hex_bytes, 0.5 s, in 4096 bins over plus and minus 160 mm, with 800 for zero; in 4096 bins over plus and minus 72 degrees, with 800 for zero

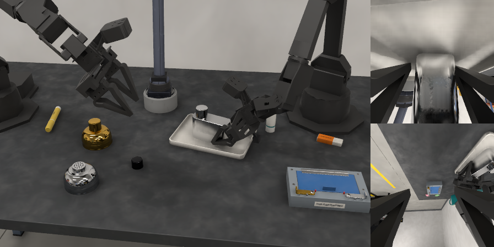R -113 389 731, 67 74 -6, 10 0 100, 60. L 79 582 908, -67 65 36, -49 -3 -87, 57. Camera 602, -1 52 86, 100 2 0

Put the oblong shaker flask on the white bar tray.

80080080080080080018B7D27ED7BC809805810000
